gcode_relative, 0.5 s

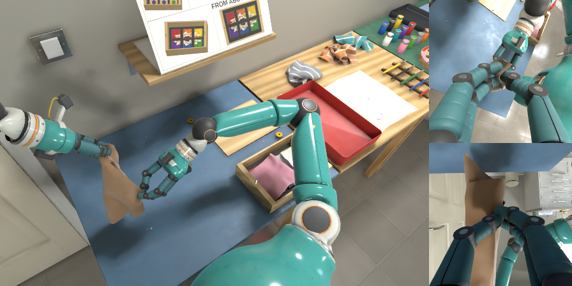R 425 59 172, -6 87 -48, -100 -7 0, 0, tips 0 -3 145, 12 -1 145, -12 4 148. L 467 109 350, -1 -61 -79, -87 -39 31, 0, tips 0 6 146, 12 -5 147, -12 -3 147. Base. Camera 22 136 862, 50 -38 -78, -57 -82 3

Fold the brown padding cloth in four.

G4 P0
